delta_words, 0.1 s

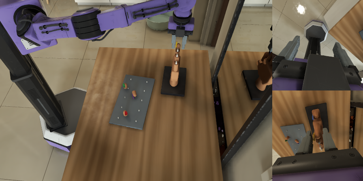R 139 660 712, 0 100 0, 98 0 -18, 30. L -215 507 1098, 0 100 0, 40 0 -92, 94. Base. Camera 1716, -5 81 59, 100 6 0

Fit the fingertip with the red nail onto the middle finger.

R left 7 up 26 near 6 tipaway 0 open 6 L right 0 B500500500
